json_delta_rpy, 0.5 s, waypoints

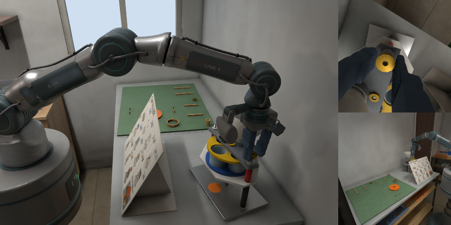R 745 -183 242, 0 0 -100, -97 -23 0, 29. Base. Camera 424 -748 733, 12 86 -49, 99 -15 -1

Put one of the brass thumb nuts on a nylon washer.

{"arm": {"position": {"x": 0.5, "y": -0.8, "z": -9.2}, "grip": 0.00}, "base": {"forward": 0.2, "left": -0.2, "turn_left": 0.0}}
